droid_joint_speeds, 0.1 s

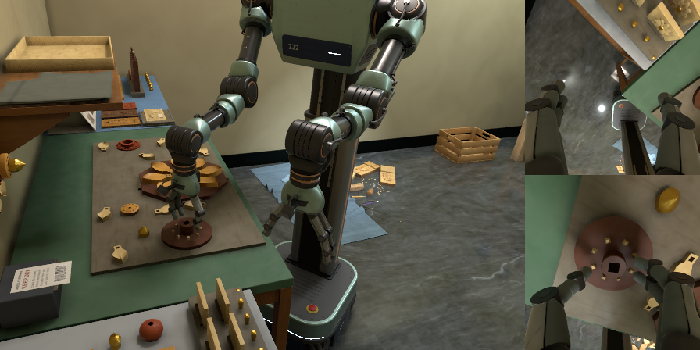R joints 35 -11 52 -10 -87 107, 587 -130 69, 0 0 -100, -17 -98 0, 59, tips 0 -38 146, 12 38 147, -12 38 147. L joints 50 0 48 0 -98 90, 656 238 190, 0 0 -100, 0 -100 0, 126, tips 0 75 145, 12 -74 147, -12 -74 147. Torso joints 802. Base. Camera 1312 516 720, -77 -44 -47, -52 85 5

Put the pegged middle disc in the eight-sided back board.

[-0.04, 0.01, 0.07, 0.00, -0.03, -0.02, 0.53, 0.000, 0.000, 0.000, 0.000, 0.000, 0.000, 0.000, 0.000, 0.000, 0.00, 0.00, 0.00, 0.00, 0.00, 0.00, 0.00, 0.000, 0.000, 0.000, 0.000, 0.000, 0.000, 0.000, 0.000, 0.000, 0.000, 0.000, 0.000, 0.00]
